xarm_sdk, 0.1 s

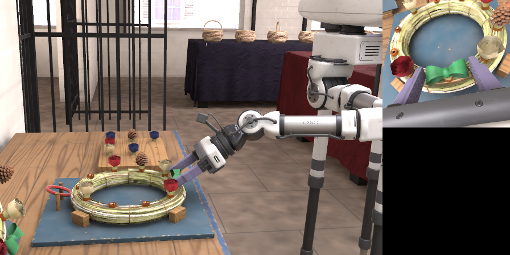R 788 128 78, 80 -21 -57, -26 -97 0, 72. Base. Camera 1174 1117 482, -38 -89 -26, -92 39 2
arm.set_servo_cartesian([787.6, 128.0, 78.1, -179.7, -55.6, -15.1])
arm.set_gripper_position(559)
base.move(0.0, 0.0, 0.0)

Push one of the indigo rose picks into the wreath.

arm.set_servo_cartesian([784.5, 128.4, 104.6, -179.7, -55.6, -15.1])
base.move(0.1, -0.1, 0.0)
